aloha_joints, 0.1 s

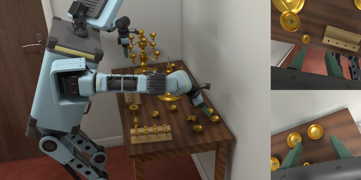R joints 111 14 -117 68 -119 52 -100, 691 -122 90, 54 -7 -84, -13 -99 0, 68. L joints 117 91 -90 129 92 -92 38, 338 419 232, 0 0 -100, 0 -100 0, 45. Torso joints 431. Base. Camera 179 -1474 1055, 9 86 -50, 99 -15 -8
[2.037, 1.594, -1.567, 2.260, 1.608, -1.612, 0.662, 0.40, 1.937, 0.250, -2.033, 1.184, -2.076, 0.909, -1.746, 0.62, 0.431, 0.000, 0.000, 0.000]

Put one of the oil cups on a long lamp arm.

[2.037, 1.596, -1.568, 2.260, 1.607, -1.611, 0.662, 0.40, 1.899, 0.230, -2.040, 1.115, -2.109, 0.840, -1.773, 0.62, 0.432, 0.000, 0.000, 0.000]
